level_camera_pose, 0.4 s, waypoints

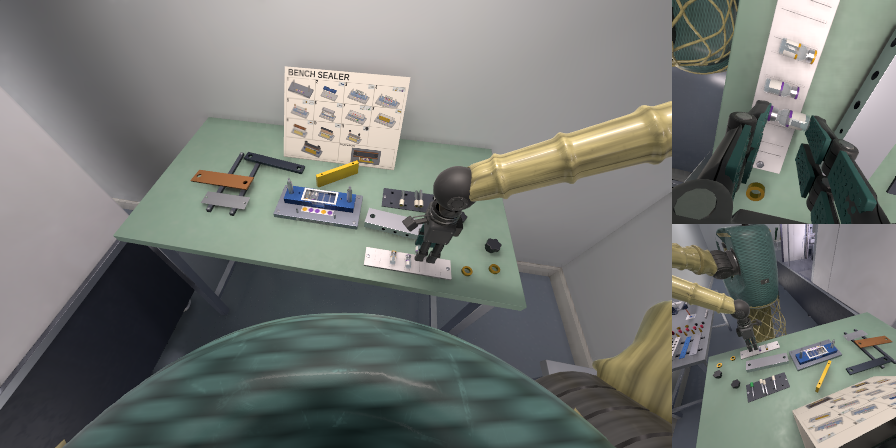R 237 623 372, 0 100 0, 19 0 98, 37. Base. Head -3 54. Camera 695, 0 81 59, 100 0 0
R559656343500600500519500598037 B500500500 E500500

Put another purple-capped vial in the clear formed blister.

R531645365500600500519500598032
